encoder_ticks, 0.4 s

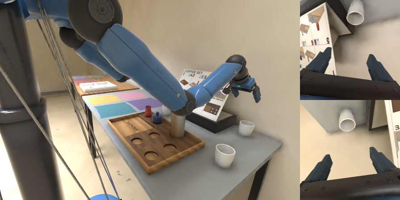R joints 4 42 79 -1 -80 1, 788 -265 1042, 66 -6 -75, 9 100 0, 94. L joints 23 49 65 39 -85 -51, 768 358 1051, 61 -43 -67, 58 82 0, 89. Torso joints 652. Base. Camera -14 -579 1233, 53 80 -30, 84 -55 2
2090,2529,2952,2038,1138,2061,94,2313,2602,2792,2497,1077,1465,89,652,0,0,2048

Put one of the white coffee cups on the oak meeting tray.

2090,2531,2952,2038,1137,2061,94,2313,2604,2792,2497,1076,1466,89,606,0,0,2048
